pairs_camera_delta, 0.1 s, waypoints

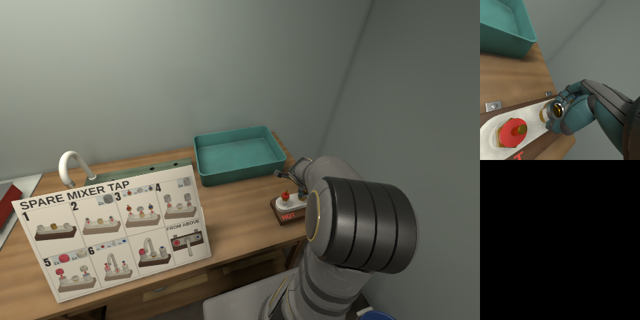R 227 113 715, 0 74 67, 66 -50 56, 35, tips 11 16 104, 20 63 105, 5 63 105. Base. Camera 656, 0 -73 -68

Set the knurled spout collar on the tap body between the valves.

position x=+0 y=-2 z=+1 rotation rx=+0.6 ry=+22.0 rz=+19.7 grip=-14 thumb thumb_x=+5 thumb_y=+22 thumb_z=-6 index index_x=-1 index_y=-10 index_z=-2 middle middle_x=+0 middle_y=-11 middle_z=-3 | base forward=+0 left=-1 turn_left=+0.0
